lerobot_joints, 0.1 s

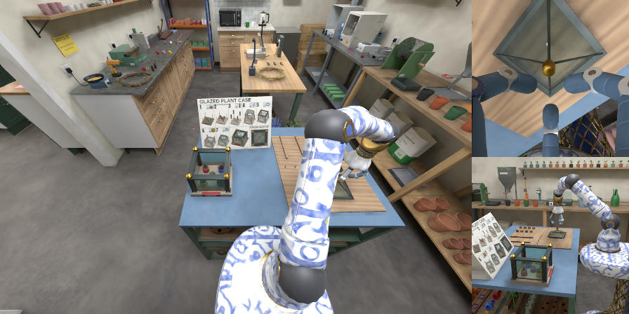R joints 7 43 -55 92 38 66 97, 424 -335 1014, 0 1 -100, -98 -22 0, 32, tips 0 -24 133, 21 12 133, -21 12 132. Torso joints 582. Base. Head 0 49. Camera 18 151 1603, 66 0 -75, 0 -100 0
{"j1.pos": 6.5, "j2.pos": 43.0, "j3.pos": -54.8, "j4.pos": 91.7, "j5.pos": 38.0, "j6.pos": 66.2, "j7.pos": 97.0, "grip.pos": 23, "thumb_x.pos": 0.0, "thumb_y.pos": -23.9, "thumb_z.pos": 132.8, "index_x.pos": 21.0, "index_y.pos": 11.7, "index_z.pos": 132.8, "middle_x.pos": -20.6, "middle_y.pos": 12.4, "middle_z.pos": 132.4, "t1.pos": 581.6, "forward.pos": 0.0, "left.pos": 0.0, "turn_left.pos": 0.0, "pan.pos": 0.0, "tilt.pos": 48.7}

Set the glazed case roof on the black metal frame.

{"j1.pos": 7.3, "j2.pos": 45.1, "j3.pos": -53.7, "j4.pos": 91.9, "j5.pos": 39.7, "j6.pos": 64.5, "j7.pos": 96.1, "grip.pos": 22, "thumb_x.pos": 0.0, "thumb_y.pos": -24.0, "thumb_z.pos": 132.3, "index_x.pos": 21.4, "index_y.pos": 12.0, "index_z.pos": 132.1, "middle_x.pos": -21.0, "middle_y.pos": 12.8, "middle_z.pos": 132.3, "t1.pos": 581.3, "forward.pos": 0.0, "left.pos": 0.0, "turn_left.pos": 0.0, "pan.pos": -0.1, "tilt.pos": 48.7}
